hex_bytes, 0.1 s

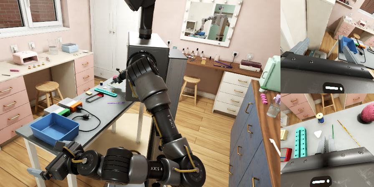R -218 751 1619, -67 65 35, 47 0 88, 9. L -279 497 434, -87 31 38, 37 -9 93, 110. Base. Camera 811, 4 46 88, 100 -8 0

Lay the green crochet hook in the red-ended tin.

7FF83880E7CA7F4850EA4800800800800800800000800800800
